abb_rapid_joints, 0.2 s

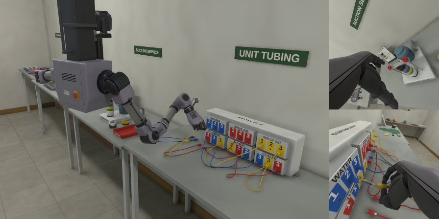R joints 19 16 99 -26 -112 114, 480 -485 136, 40 -14 -91, -51 -86 -9, 2, tips 15 33 108, 22 56 110, 5 44 64, -12 41 57, -28 39 52. L joints -2 81 132 36 -77 46, 470 483 299, 9 34 -94, -98 -12 -14, 96, tips 15 12 123, 26 -105 124, 5 -106 125, -16 -106 122, -40 -102 103. Torso joints 460. Base. Camera -821 -1160 730, 76 57 -31, 60 -80 1
T_ROB_R: MoveAbsJ [18.6,16.3,99.4,-25.5,-112.0,114.0], vmax, fine, tool0;
T_ROB_R: g_MoveTo 1.8;
T_ROB_R: Set_thumb [14.7,33.3,108.0];
T_ROB_R: Set_index [21.7,56.4,109.9];
T_ROB_R: Set_middle [5.0,43.8,63.6];
T_ROB_R: Set_ring [-11.6,41.1,56.7];
T_ROB_R: Set_little [-27.5,39.3,52.1];
T_ROB_L: MoveAbsJ [-1.9,80.7,131.5,36.4,-77.2,46.4], vmax, fine, tool0;
T_ROB_L: g_MoveTo 96.0;
T_ROB_L: Set_thumb [15.0,12.0,123.1];
T_ROB_L: Set_index [25.9,-105.4,124.4];
T_ROB_L: Set_middle [5.0,-106.2,125.3];
T_ROB_L: Set_ring [-16.1,-106.3,121.7];
T_ROB_L: Set_little [-39.7,-102.0,103.2];
Set_torso [460.2];
Set_base [0.0,0.0,0.0];

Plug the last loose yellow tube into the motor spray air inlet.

T_ROB_R: MoveAbsJ [18.9,25.8,97.4,-15.3,-109.8,115.5], vmax, fine, tool0;
T_ROB_R: g_MoveTo 0.0;
T_ROB_R: Set_thumb [15.7,37.9,107.0];
T_ROB_R: Set_index [20.7,51.6,107.4];
T_ROB_R: Set_middle [5.0,44.6,63.3];
T_ROB_R: Set_ring [-11.5,41.1,56.6];
T_ROB_R: Set_little [-27.3,39.3,51.9];
T_ROB_L: MoveAbsJ [-1.8,80.6,131.5,36.4,-77.4,46.3], vmax, fine, tool0;
